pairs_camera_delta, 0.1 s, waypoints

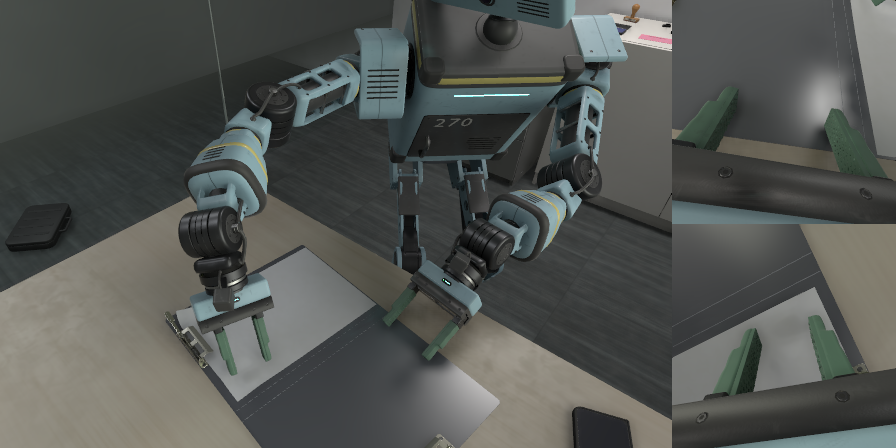R -136 209 717, 21 95 23, -89 29 -37, 44. L 123 187 778, -67 73 -12, -64 -48 60, 80. Camera 645, 0 -78 -62

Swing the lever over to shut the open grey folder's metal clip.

R: position x=-28 y=-28 z=+8 rotation rx=+0.2 ry=-0.4 rz=-0.3 grip=-20 | L: position x=+1 y=+4 z=+3 rotation rx=+0.6 ry=+0.1 rz=-0.4
